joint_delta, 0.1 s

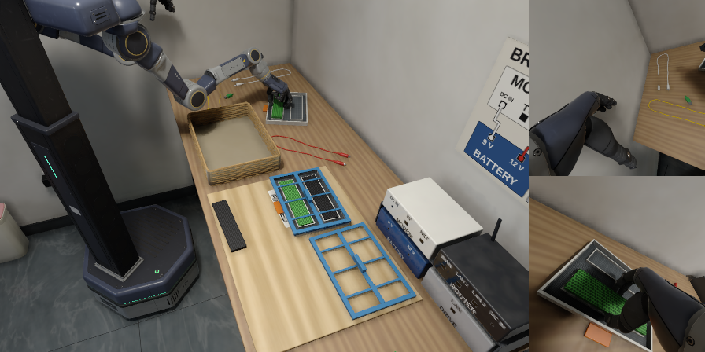R joints 17 39 -1 56 -30 -72 55, 588 -444 27, -2 -1 -100, 39 -92 1, 42, tips 15 18 125, 24 74 125, 6 74 125, -10 43 56, -22 42 51. L joints -49 65 24 99 -45 -116 -5, 486 23 358, 0 0 -100, -100 0 0, 96, tips 15 12 123, 21 -106 124, 4 -106 125, -13 -107 122, -28 -104 102. Torso joints 617. Base. Camera -590 -1001 804, 65 35 -68, 47 -88 0

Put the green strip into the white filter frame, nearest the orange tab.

R500501500497500501500504t500498500i500502500m500503500r500499500l500500500 L500500500499500501500500 B500500500
